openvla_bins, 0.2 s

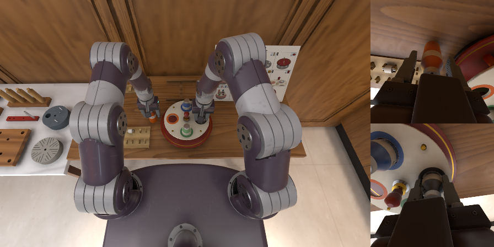R 77 -31 839, 0 46 89, 100 0 0, 41. L -175 -50 899, 0 48 88, 100 0 0, 62. Base. Head 0 62. Camera 837, 0 -47 -88

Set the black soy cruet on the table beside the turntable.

128 119 112 127 128 128 96 128 120 113 128 128 128 168 128 128 128 128 128
